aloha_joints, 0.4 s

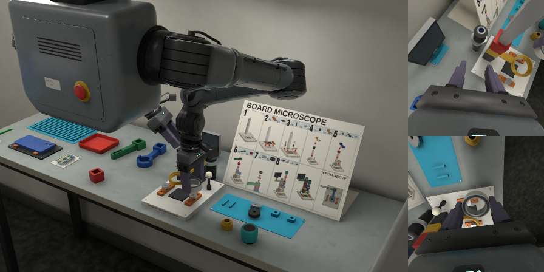R joints 71 21 -110 115 -72 -28 92, 285 -74 104, 0 0 -100, -100 -1 0, 59. L joints 73 49 -112 106 -21 -6 -115, 450 102 134, 21 -59 -78, -94 -34 1, 44. Torso joints 511. Base. Camera -789 -844 914, 74 50 -44, 55 -83 -2
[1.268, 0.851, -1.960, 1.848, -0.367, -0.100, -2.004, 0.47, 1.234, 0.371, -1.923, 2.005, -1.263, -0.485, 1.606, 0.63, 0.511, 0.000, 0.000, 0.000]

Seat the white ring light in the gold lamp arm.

[1.254, 0.832, -1.922, 1.827, -0.553, -0.385, -1.570, 0.45, 1.317, 0.187, -1.926, 1.858, -1.253, -0.351, 1.652, 0.52, 0.511, 0.000, 0.000, 0.000]
